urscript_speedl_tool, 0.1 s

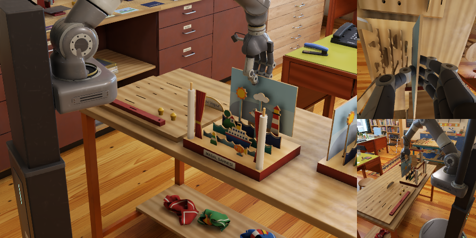R 284 673 1705, 9 99 8, 68 -12 72, 0, tips 0 -12 175, 30 10 177, 0 10 177, -30 9 178. Base. Camera 917, 0 44 90, 100 0 0

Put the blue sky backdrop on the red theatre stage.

speedl(in_tool([-0.004, 0.002, 0.009, 0.00, 0.00, 0.00]), a=5)
rq_move(255)
set_thumb([0.000, 0.000, 0.000])
set_index([0.000, 0.000, 0.000])
set_middle([0.000, 0.000, 0.000])
set_ring([0.000, 0.000, 0.000])
set_base([0.000, 0.000, 0.00])
